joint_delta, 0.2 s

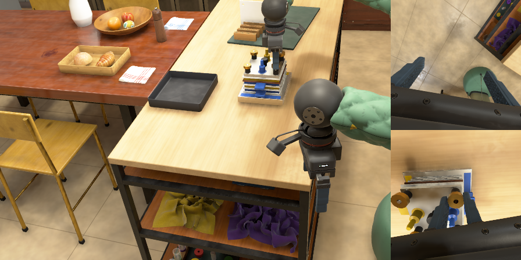R joints 107 47 -93 116 -76 93 -102, 667 -160 152, 0 0 -100, 16 99 0, 27. L joints 142 69 -127 98 108 -100 25, 692 559 261, 0 0 -100, 0 -100 0, 110. Torso joints 463. Base. Camera 859 1207 927, 8 -80 -60, -99 0 -13

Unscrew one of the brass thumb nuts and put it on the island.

R505499504498507506506473 B500500500
